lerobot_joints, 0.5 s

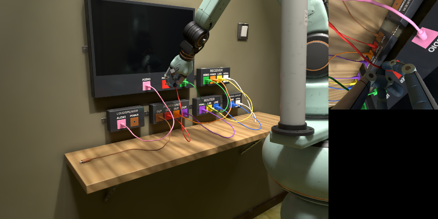R joints -21 14 126 96 -14 -79, 498 139 1038, 58 0 -81, 81 0 58, 14, tips 0 28 102, 8 0 142, -7 -1 141. Torso joints 312. Base. Camera -368 763 1171, 81 -54 -22, -56 -83 -1
{"j1.pos": -21.5, "j2.pos": 14.3, "j3.pos": 125.7, "j4.pos": 95.6, "j5.pos": -13.9, "j6.pos": -79.0, "grip.pos": 10, "thumb_x.pos": 0.0, "thumb_y.pos": 28.3, "thumb_z.pos": 101.9, "index_x.pos": 8.5, "index_y.pos": 0.1, "index_z.pos": 141.5, "middle_x.pos": -7.5, "middle_y.pos": -0.9, "middle_z.pos": 140.5, "t1.pos": 311.8, "forward.pos": 0.0, "left.pos": 0.0, "turn_left.pos": 0.0}

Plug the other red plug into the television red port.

{"j1.pos": -21.6, "j2.pos": 14.3, "j3.pos": 125.6, "j4.pos": 95.0, "j5.pos": -14.1, "j6.pos": -78.5, "grip.pos": 11, "thumb_x.pos": 0.0, "thumb_y.pos": 28.6, "thumb_z.pos": 102.0, "index_x.pos": -9.7, "index_y.pos": -3.6, "index_z.pos": 130.0, "middle_x.pos": 8.6, "middle_y.pos": -2.0, "middle_z.pos": 131.4, "t1.pos": 311.8, "forward.pos": 0.0, "left.pos": 0.0, "turn_left.pos": 0.0}
